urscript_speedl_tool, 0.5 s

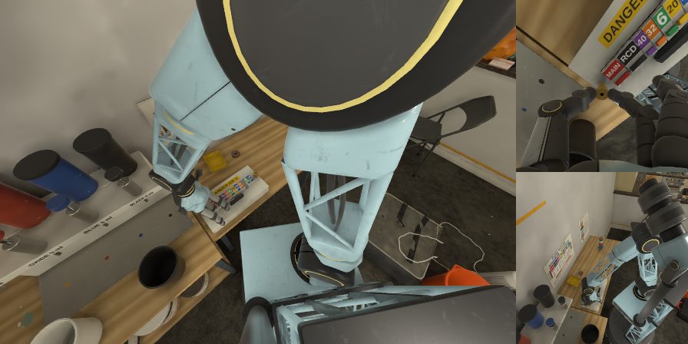R -225 655 251, 0 100 0, 98 0 -20, 18, tips 0 -22 176, 30 94 176, 0 20 177, -30 94 176. Camera 757, 0 83 55, 100 0 0

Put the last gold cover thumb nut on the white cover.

speedl(in_tool([-0.001, 0.000, -0.013, 0.00, 0.00, -0.19]), a=5)
rq_move(222)
set_thumb([0.000, -0.020, 0.006])
set_index([0.000, 0.000, 0.000])
set_middle([0.000, 0.028, 0.010])
set_ring([0.000, 0.000, 0.000])
